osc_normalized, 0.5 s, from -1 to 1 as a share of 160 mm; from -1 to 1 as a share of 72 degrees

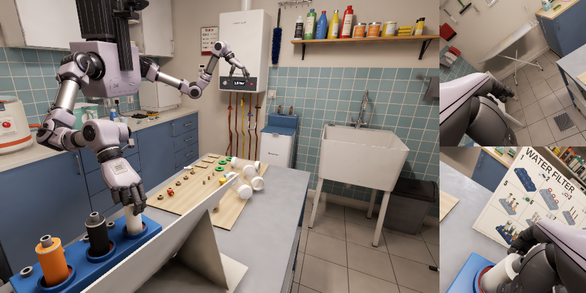R 539 -570 129, 1 -1 -100, 92 -39 1, 45, tips 15 17 124, 23 76 125, 5 77 126, -11 40 65, -27 38 59. L 592 425 424, 0 0 -100, -100 0 0, 96, tips 15 12 123, 26 -105 124, 5 -106 125, -16 -106 122, -40 -102 103. Base. Camera 935 -1012 496, -29 90 -33, 95 31 1

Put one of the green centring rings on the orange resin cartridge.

[0.049, 0.106, 0.272, 0.004, 0.004, 0.034, -0.05, 0.000, -0.019, 0.000, -0.002, 0.021, 0.000, 0.000, 0.008, -0.006, 0.000, 0.000, 0.000, 0.000, 0.000, 0.000, 0.000, 0.000, 0.000, 0.000, 0.000, 0.000, -1.00, 0.000, 0.000, 0.000, 0.000, 0.000, 0.000, 0.000, 0.000, 0.000, 0.000, 0.000, 0.000, 0.000, 0.000, 0.000, 0.000, 0.000, 0.000]
